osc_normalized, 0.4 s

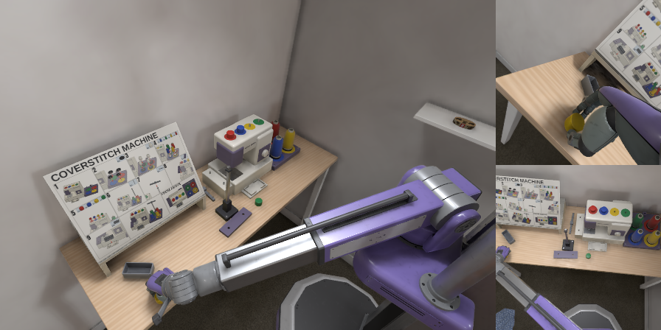R 576 557 25, 0 0 -100, 100 4 0, 26, tips 16 29 121, 23 70 122, 6 70 122, -9 30 75, -17 31 66. Base. Camera 203 705 921, 41 -63 -66, -79 -61 8

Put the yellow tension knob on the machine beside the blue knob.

[0.101, -0.293, 0.335, 0.000, 0.000, 0.000, 0.75, -0.005, 0.006, 0.003, 0.000, -0.010, 0.000, 0.000, -0.008, -0.001, 0.001, -0.008, -0.027, 0.005, -0.007, -0.040, 0.000, 0.000, 0.000]
